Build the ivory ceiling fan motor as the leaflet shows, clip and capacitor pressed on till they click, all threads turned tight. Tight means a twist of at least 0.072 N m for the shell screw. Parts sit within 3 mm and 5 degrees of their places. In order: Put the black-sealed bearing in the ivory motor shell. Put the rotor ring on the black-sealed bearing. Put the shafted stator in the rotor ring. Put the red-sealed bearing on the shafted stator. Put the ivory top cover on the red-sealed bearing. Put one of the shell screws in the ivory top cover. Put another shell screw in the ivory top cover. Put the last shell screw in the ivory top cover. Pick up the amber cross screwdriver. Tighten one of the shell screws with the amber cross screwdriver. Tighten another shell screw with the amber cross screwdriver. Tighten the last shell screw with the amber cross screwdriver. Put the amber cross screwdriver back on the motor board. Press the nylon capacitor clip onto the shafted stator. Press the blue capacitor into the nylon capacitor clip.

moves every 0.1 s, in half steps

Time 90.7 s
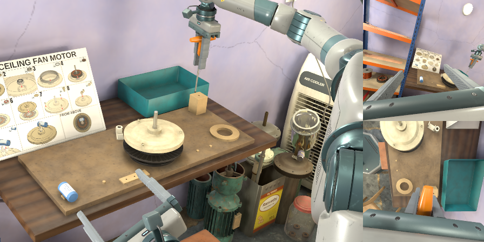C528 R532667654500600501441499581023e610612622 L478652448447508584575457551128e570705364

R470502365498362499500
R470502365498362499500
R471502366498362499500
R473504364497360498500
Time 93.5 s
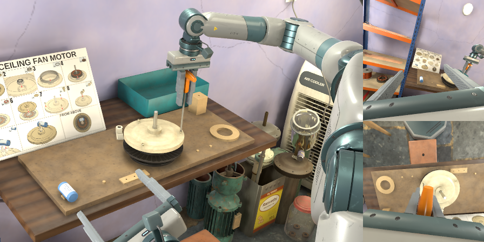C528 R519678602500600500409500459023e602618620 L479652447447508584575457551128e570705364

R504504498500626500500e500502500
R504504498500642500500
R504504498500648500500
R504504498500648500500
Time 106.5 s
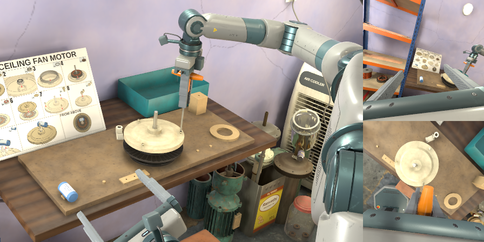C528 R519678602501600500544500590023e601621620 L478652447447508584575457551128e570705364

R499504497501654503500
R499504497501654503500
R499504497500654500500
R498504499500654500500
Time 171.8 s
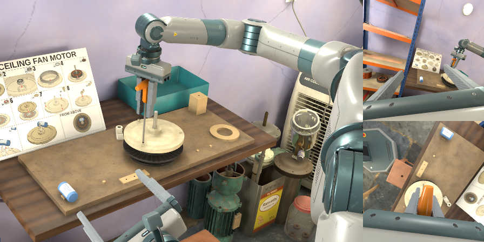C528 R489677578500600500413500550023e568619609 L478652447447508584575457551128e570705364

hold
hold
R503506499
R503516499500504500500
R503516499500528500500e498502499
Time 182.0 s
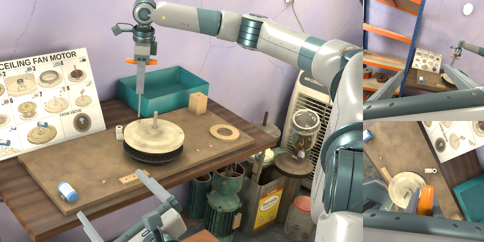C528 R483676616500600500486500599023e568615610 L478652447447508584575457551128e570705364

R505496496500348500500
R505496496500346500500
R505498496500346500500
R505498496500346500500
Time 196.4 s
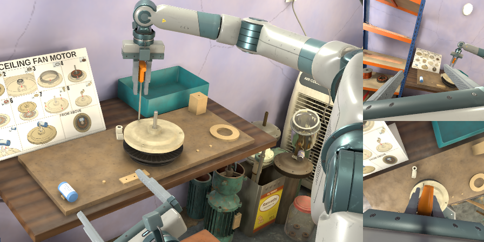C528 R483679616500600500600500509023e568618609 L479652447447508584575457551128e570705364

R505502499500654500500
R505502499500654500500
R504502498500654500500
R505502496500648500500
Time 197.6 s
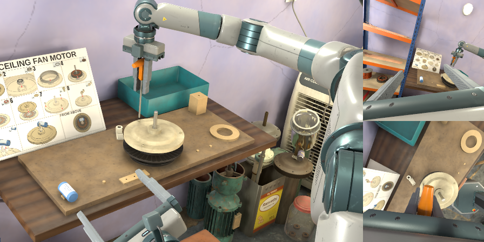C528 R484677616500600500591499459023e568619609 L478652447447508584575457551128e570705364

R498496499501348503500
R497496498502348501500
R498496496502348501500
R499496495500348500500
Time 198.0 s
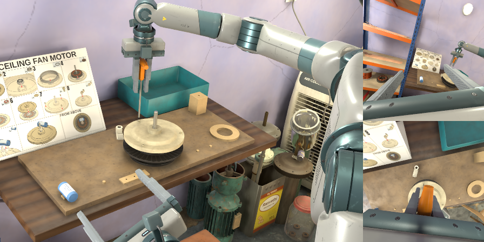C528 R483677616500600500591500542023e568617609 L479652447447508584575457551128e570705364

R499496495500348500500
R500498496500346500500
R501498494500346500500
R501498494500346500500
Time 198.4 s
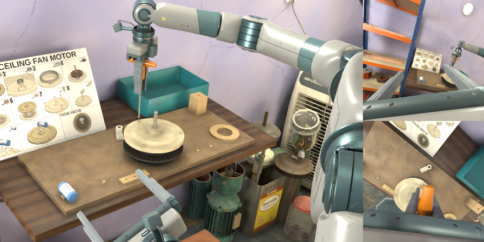C528 R483677616500600500528500596023e568616610 L478652447447508584575457551128e570705364

R501496494499348502500
R503496495500348500500
R505496496500348500500
R505496496500346500500
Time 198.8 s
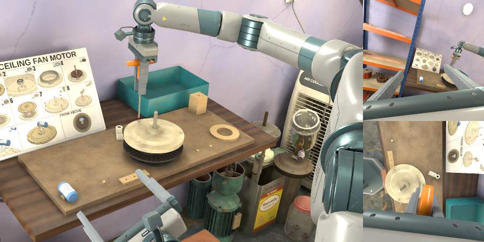C528 R483677615500600500455500589023e568615610 L478652447447508584575457551128e570705364

R505496496500346500500
R505498496500346500500
R505498496500348500500
R505498499500356500500
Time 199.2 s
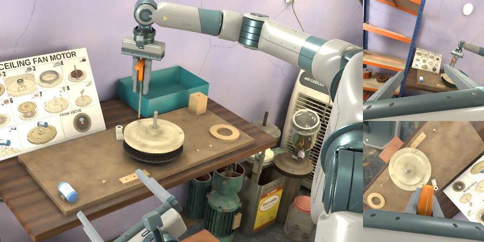C528 R484677615500600500401500514023e569615610 L478652447447508584575457551128e570705364

R504496498500394500500
hold
hold
hold
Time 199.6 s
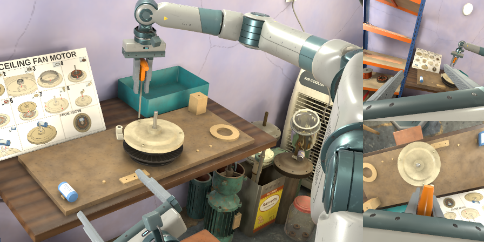C528 R484677615500600500405500469023e569614610 L478652447447508584575457551128e570705364

R501496498500498500500
hold
hold
hold
R502506497
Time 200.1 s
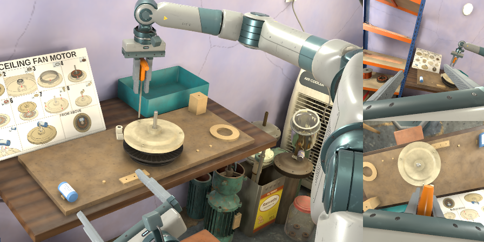C528 R484677615500600500405500468023e569614610 L478652447447508584575457551128e570705364

R502514497500506500500e497502498
R502516497500546500500
R501508498500592500500
R498504499500630500500
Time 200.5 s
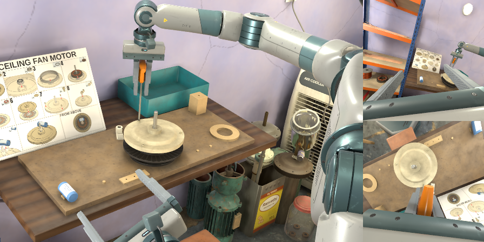C528 R484679615500600500400500496023e569614610 L479652447447508584575457551128e570705364

R498504499500646500500
R498502499500652500500
R500502500500654500500
R499502502500654500500
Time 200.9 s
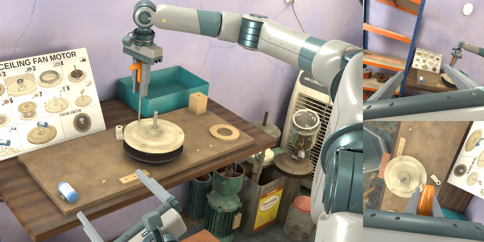C528 R483679615500600500431500572023e568615610 L478652447447508584575457551128e570705364

R501502503500654500500
R501502503500654500500
R502502501500654500500
R503502502500654500500
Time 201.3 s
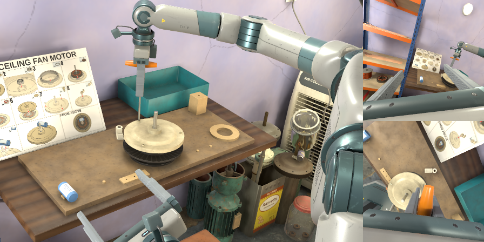C528 R483679616500600500509500600023e568616609 L479652447447508584575457551128e570705364

R503502502500654500500
R503502502500654500500
R504502500500654500500
R504502500500654500500
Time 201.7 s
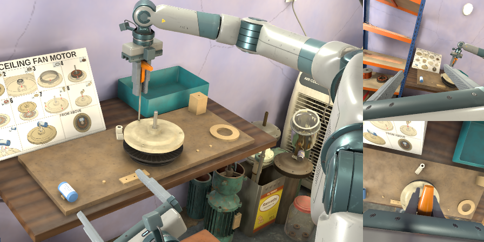C528 R483679616500600500574500567023e568618609 L479652447447508584575457551128e570705364

R505502499502654501500
R505502499500654500500e503506499
R505502499500654500500
R505502499500654500500
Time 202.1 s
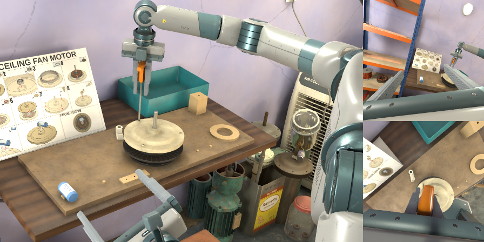C528 R484679616500600500597500477023e568619609 L479652447447508584575457551128e570705364

R507502497500654500500
R505502496502654501500
R505500496500646500500
R504492498500606500500
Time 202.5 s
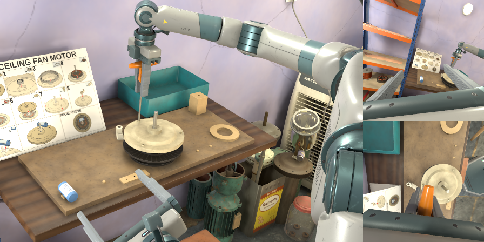C528 R484679616500600500556500417023e569620609 L479652447447508584575457551128e570705364

R503484499500552500500
R503482499500478500500
R500484500500414500500
R500492500500372500500
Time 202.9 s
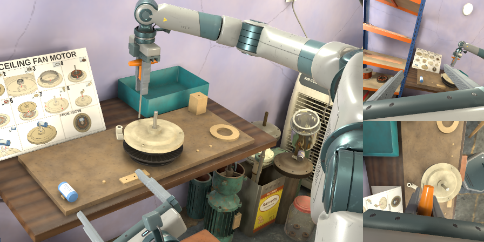C528 R484677616500600500559500419023e568620609 L478652447447508584575457551128e570705364

R498496499499356502500
R498498499499350502500
R498498499501348503500
R498496499502348501500
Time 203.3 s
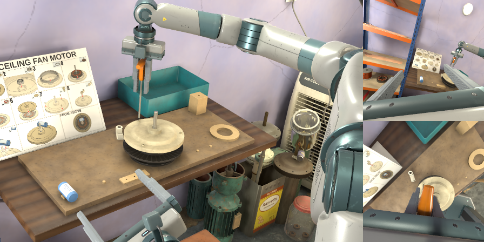C528 R484677616500600500599500490023e568618610 L478652447447508584575457551128e570705364

R498496499502348501500
R499496497500348500500
R498496496500348500500
R499496495500348500500
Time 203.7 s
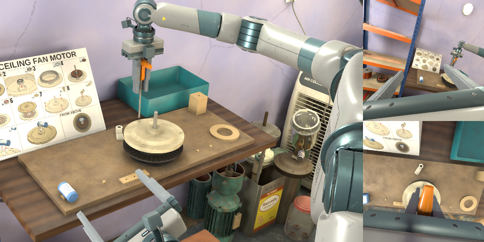C528 R483677616500600500573500568023e568617609 L478652447447508584575457551128e570705364

R499498495500346500500
R501498494500346500500
R501496494499346502500
R503496495499348502500
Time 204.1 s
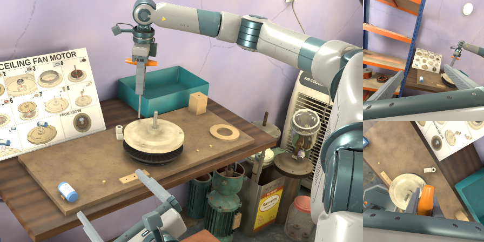C528 R483677616500600500507500600023e568616610 L478652447447508584575457551128e570705364

R503496495500348500500
R503496495500348500500
R503496495500346500500
R505496496500346500500
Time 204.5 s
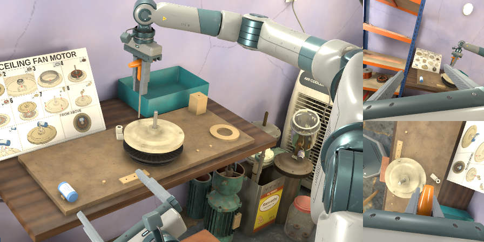C528 R483677615500600500422500563023e568615610 L478652447447508584575457551128e570705364

R507498497500346500500
R507498497500348500500
R507498497500356500500
R504496498500394500500
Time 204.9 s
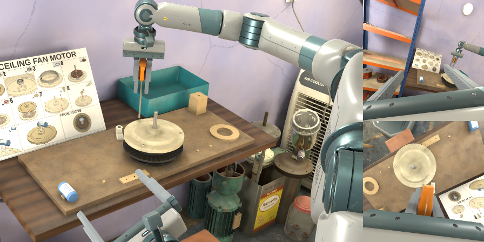C528 R484677615500600500401500485023e569614610 L478652447447508584575457551128e570705364

hold
hold
hold
R502496497500498500500
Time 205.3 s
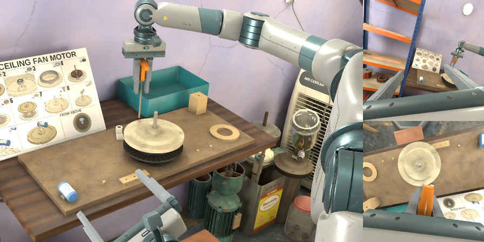C528 R484677615500600500405500468023e569614610 L478652447447508584575457551128e570705364

hold
hold
R502506497
R502516497500508500500
R499516497500546500500
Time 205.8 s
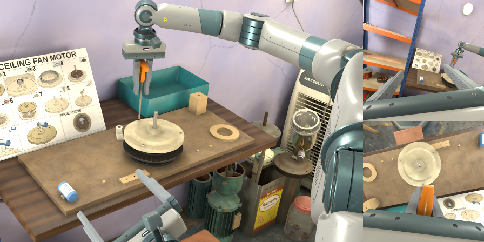C528 R484678615500600500405500470023e569615610 L478652447447508584575457551128e570705364

R498510496500592500500e493502496
R498504496500628500500
R497504498500646500500
R497504501500652500500
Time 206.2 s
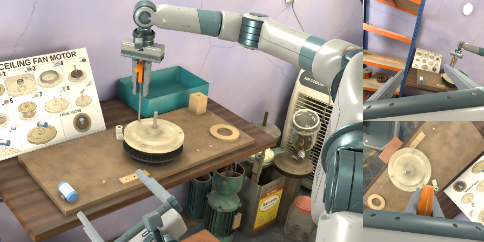C528 R483679615500600500407500537023e568615610 L479652447447508584575457551128e570705364

R497504501500654500500
R499504502499654502500
R499504502501654503500
R501504503501654503500
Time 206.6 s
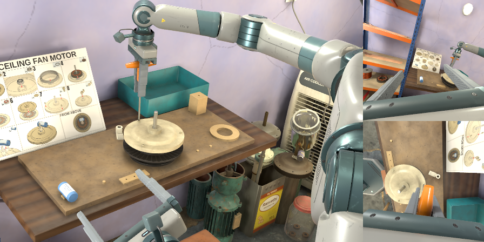C528 R483679615500600500457500590023e567616609 L479652447447508584575457551128e570705364

R501504503500654500500
R502504504500654500500
R502504504500656500500
R503504502502656501500
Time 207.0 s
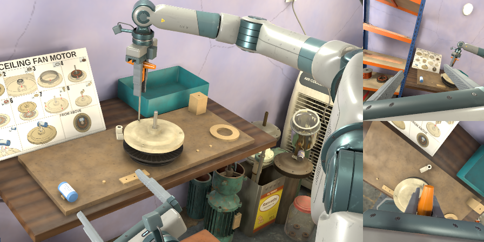C528 R483679616501600500549500587023e567617609 L478652447447508584575457551128e570705364

R505504503502654501500
R506504501502654501500
R506504501499654502500
R506504501500654500500
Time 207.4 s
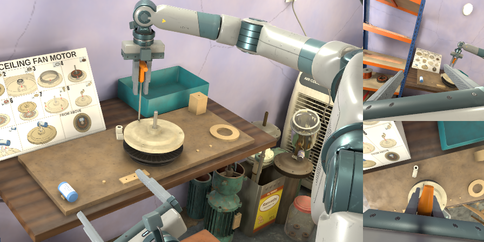C528 R483679616500600500598500520023e568618609 L479652447447508584575457551128e570705364

R507504500500654500500
R505504499500654500500
R507504497502654501500
R507504497500654500500
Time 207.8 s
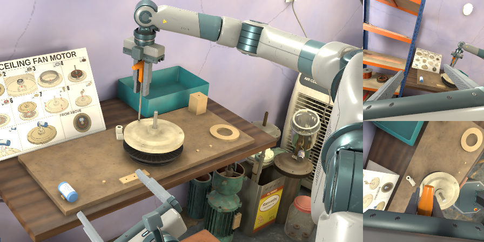C528 R484679616500600500579500439023e568620609 L479652447447508584575457551128e570705364

R505502496500648500500
R504494498500608500500
R504486498500554500500
R503484499500480500500
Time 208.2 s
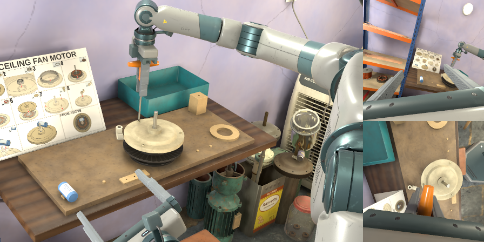C528 R484678616500600500536500407023e569621609 L478652447447508584575457551128e570705364

R502486501500418500500e497482501
R500492500500376500500
R499494502500358500500
R497496501499352502500
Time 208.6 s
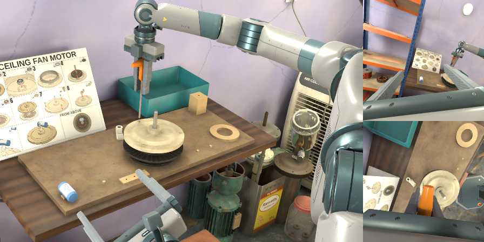C528 R484677616501600500585499448023e568619610 L479652447447508584575457551128e570705364

R497498501499350502500
R497496498501348503500
R497496498502348501500
R496496495502346501500
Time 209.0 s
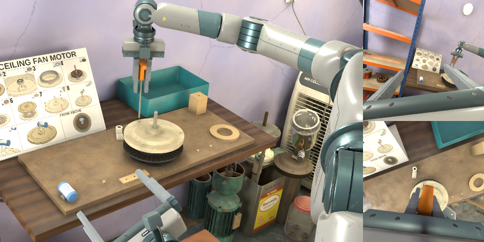C528 R483677617500600500596500530023e568617610 L478652447447508584575457551128e570705364

R496496495500346500500
R499498495500346500500
R499498495500348500500
R500496493499348502500
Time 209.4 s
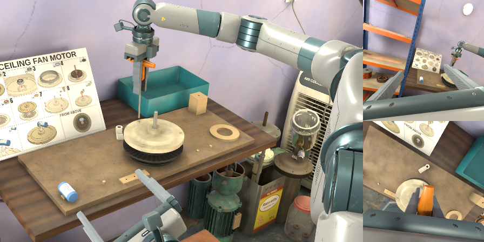C528 R483677616500600500540500592023e567616609 L478652447447508584575457551128e570705364

R501496494499348502500
R502496492500346500500
R504496493500346500500
R504496493500348500500
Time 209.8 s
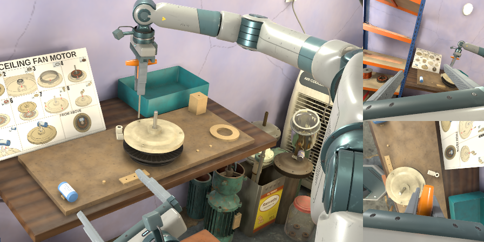C528 R483677615500600500457500590023e568615610 L478652447447508584575457551128e570705364

R506496494500348500500
R506498494500348500500
R507498497500346500500
R507498497500346500500
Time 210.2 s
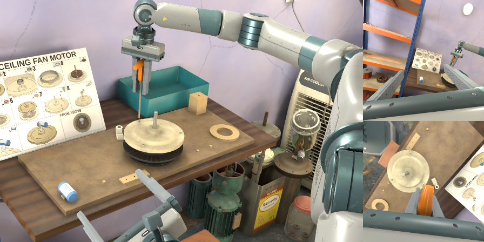C528 R483677615500600500404500527023e569615610 L478652447447508584575457551128e570705364

R507496497500352500500
R504496498500390500500
R504496498500436500500
hold
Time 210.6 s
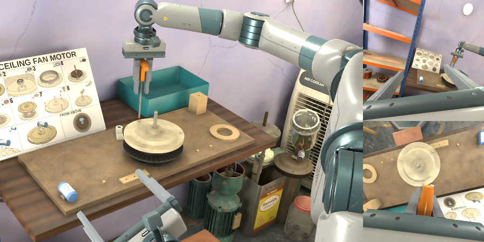C528 R484677615500600500405500470023e569614610 L478652447447508584575457551128e570705364

hold
hold
hold
R501506498
R501514498500506500500
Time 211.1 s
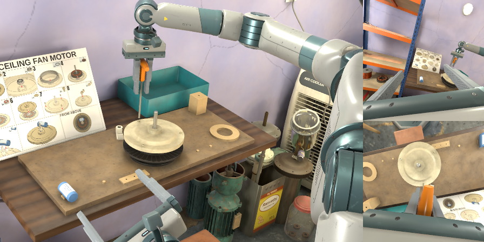C528 R484678615500600500405500468023e569614610 L478652447447508584575457551128e570705364

R501516498500544500500
R499508497500586500500
R499504497500620500500
R497504498500636500500
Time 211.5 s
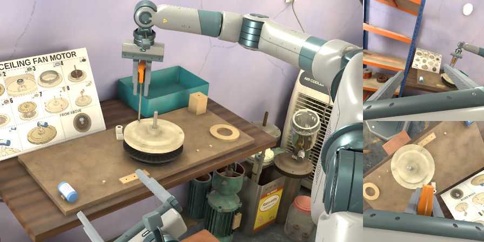C528 R484679615500600500401500513023e569615610 L479652447447508584575457551128e570705364

R497504501500642500500
R497504501500644500500e493500496
R497504501500644500500
R499504502500644500500
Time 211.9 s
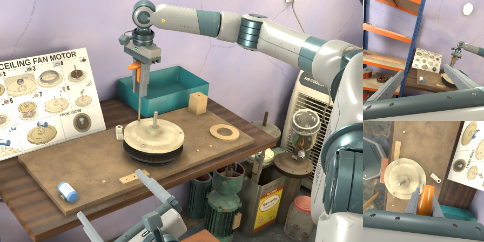C528 R483679615501600500440500580023e568615610 L479652447447508584575457551128e570705364

R499504502500644500500
R501502503502644501500
R502502504502644501500
R502502504502640501500
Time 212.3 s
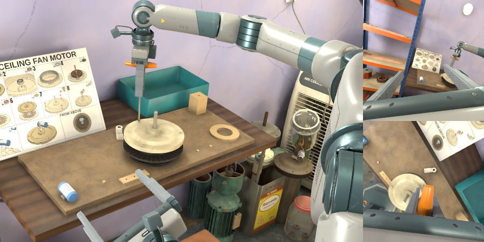C528 R483679616501600500505500600023e567616609 L478652447447508584575457551128e570705364

R502502504501628503500
R503502502500614500500
R503502502500602500500
R503502502500592500500
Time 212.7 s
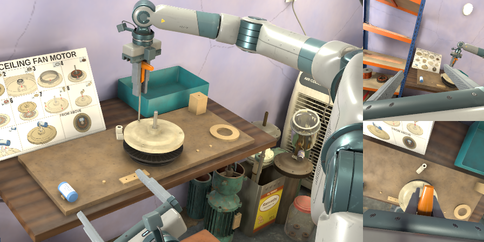C528 R483679616501600500571500570023e567617609 L479652447447508584575457551128e570705364

R504502500502566501500
R503502499
hold
hold
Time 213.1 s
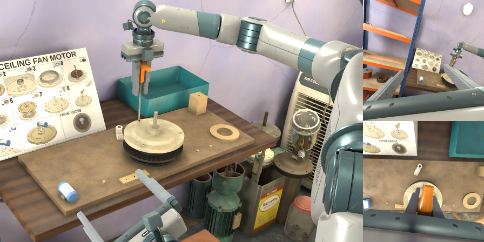C528 R483679616500600500585500553023e568618609 L479652447447508584575457551128e570705364

hold
hold
R503502499499530502500
R504502500499560502500
R504502500500582500500
